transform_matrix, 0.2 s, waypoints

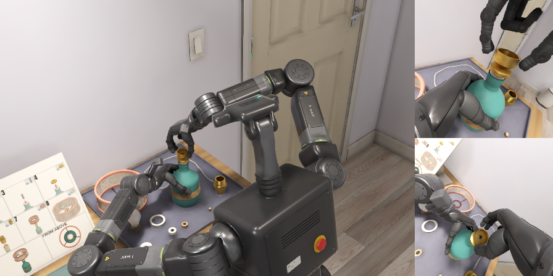R 495 -27 965, 1 0 -100, 96 27 1, 46, tips 15 16 125, 24 77 126, 7 77 126, -10 40 66, -21 39 60. L 492 -31 838, -40 -71 -58, -86 50 -2, 96, tips 16 13 122, 22 -105 124, 4 -96 126, -13 -96 122, -28 -97 106. Base. Camera -534 694 1910, 63 -51 -58, -65 -76 -3
right matrix: -0.266 0.964 0.006 0.495 0.964 0.266 0.004 -0.027 0.002 0.006 -1.000 0.965; gripper: 0.046; thumb: 0.015 0.016 0.125; index: 0.024 0.077 0.126; middle: 0.007 0.077 0.126; ring: -0.010 0.040 0.066; little: -0.021 0.039 0.060
left matrix: -0.305 -0.864 -0.402 0.492 -0.491 0.504 -0.711 -0.031 0.816 -0.020 -0.577 0.838; gripper: 0.096; thumb: 0.016 0.013 0.122; index: 0.022 -0.105 0.124; middle: 0.004 -0.096 0.126; ring: -0.013 -0.096 0.122; little: -0.028 -0.097 0.106
base: 0.000 0.000 0.000

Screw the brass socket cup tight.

right matrix: -0.262 0.965 0.003 0.496 0.965 0.262 0.006 -0.027 0.005 0.004 -1.000 0.964; gripper: 0.035; thumb: 0.015 0.021 0.125; index: 0.024 0.071 0.126; middle: 0.006 0.072 0.126
left matrix: -0.293 -0.865 -0.408 0.494 -0.496 0.502 -0.709 -0.031 0.817 -0.005 -0.576 0.836; gripper: 0.084; thumb: 0.013 0.008 0.123; index: 0.020 -0.098 0.126; middle: 0.003 -0.093 0.126; ring: -0.013 -0.095 0.122
